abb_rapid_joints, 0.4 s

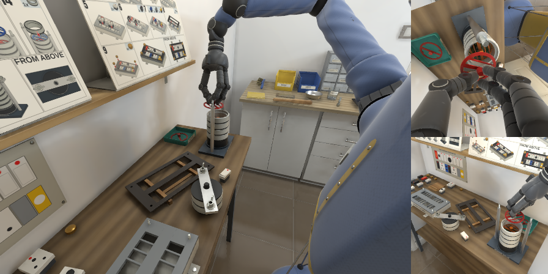R joints 137 44 -117 116 -57 48 1, 615 -123 1015, -17 39 -90, -97 9 22, 1, tips 0 -13 176, 15 15 178, -15 7 176. Torso joints 446. Base. Camera 228 508 1279, 48 -72 -51, -83 -55 -1
MoveAbsJ [137.1,44.3,-116.9,116.4,-57.4,48.1,0.9], vmax, fine, tool0;
g_MoveTo 1.4;
Set_thumb [0.0,-12.9,176.0];
Set_index [15.2,15.2,178.2];
Set_middle [-15.2,6.9,176.4];
Set_torso [446.4];
Set_base [0.0,0.0,0.0];

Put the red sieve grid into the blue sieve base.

MoveAbsJ [136.3,44.7,-118.3,117.8,-57.4,49.4,-2.3], vmax, fine, tool0;
g_MoveTo 0.0;
Set_thumb [0.0,-9.7,174.8];
Set_index [15.2,9.4,176.3];
Set_middle [-15.2,7.5,176.4];
